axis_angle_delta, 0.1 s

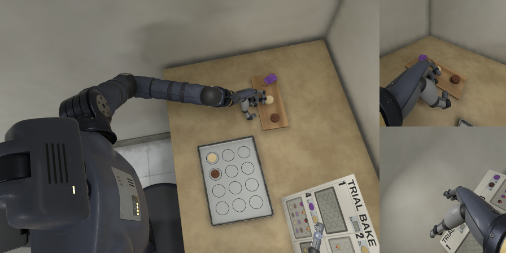R 556 -246 370, 81 56 17, 55 -83 11, 96, tips 15 -12 123, 21 106 124, 4 106 125, -13 107 122, -28 104 102. L 585 240 52, 42 -56 -71, -80 -61 1, 30, tips 16 -16 107, 16 -78 108, 6 -43 74, -9 -40 66, -21 -39 59. Camera 320 -185 1091, -1 40 -92, 95 -27 -12

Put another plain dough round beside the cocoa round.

right position: 0.0 0.0 0.0
left position: 3.2 2.6 -0.2; rotation: 0.90 0.43 0.00 2.5; gripper: 3.0; thumb: 0.0 0.0 0.0; index: 0.0 0.0 0.0; middle: 0.0 0.0 0.0; ring: 0.0 0.0 0.0; little: 0.0 0.0 -0.1
